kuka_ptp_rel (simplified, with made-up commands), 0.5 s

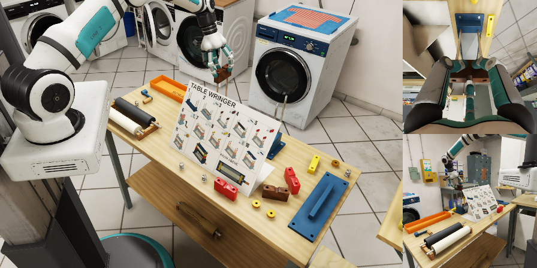R joints -50 58 59 -23 67 72, 571 469 281, 24 -27 -93, 94 -17 29, 65, tips 0 -21 147, 19 -6 147, 32 41 149, -29 40 146, -51 -18 149. Torso joints 874. Base. Camera 359 -593 879, 9 74 -67, 99 -13 -1

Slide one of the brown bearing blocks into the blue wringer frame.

PTP_REL {A1 -0.09, A2 8.95, A3 -3.08, A4 -1.12, A5 -5.30, A6 2.66}
GRIP(58.5)
